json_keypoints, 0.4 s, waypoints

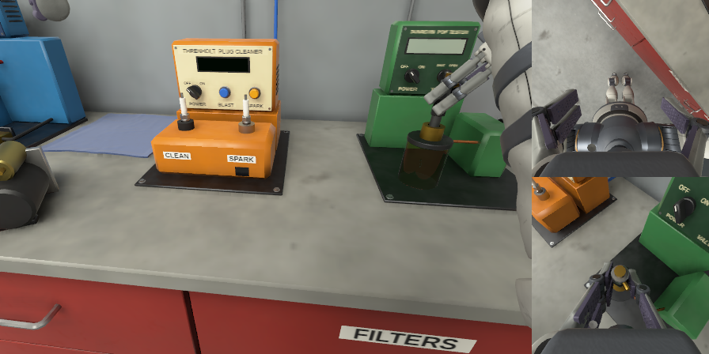R 322 -651 185, 61 0 -79, 0 -100 0, 23. L 281 -5 322, 0 0 -100, 0 -100 0, 120. Camera 108 -56 325, 68 -54 -50, -62 -79 0
{"right": {"points": [249.1, -650.6, 280.1, 322.5, -629.1, 185.2, 322.5, -671.9, 185.2]}, "left": {"points": [280.5, -5.0, 441.9, 280.8, -75.1, 321.9, 280.9, 64.9, 321.9]}}

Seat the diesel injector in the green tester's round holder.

{"right": {"points": [249.0, -650.2, 270.9, 322.4, -640.1, 175.9, 322.3, -660.1, 175.9]}, "left": {"points": [280.7, -4.8, 441.6, 281.0, -74.9, 321.7, 281.1, 65.1, 321.6]}}
